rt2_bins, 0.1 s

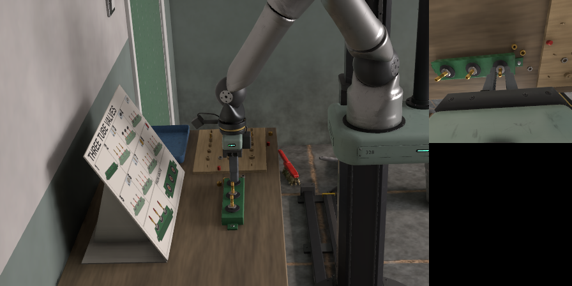R 210 -374 49, 2 -1 -100, -100 1 -2, 18. Base. Camera 1824 -294 893, -90 -7 -42, -5 100 -6

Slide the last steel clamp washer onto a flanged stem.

0 128 128 126 128 128 128 255 128 128 128
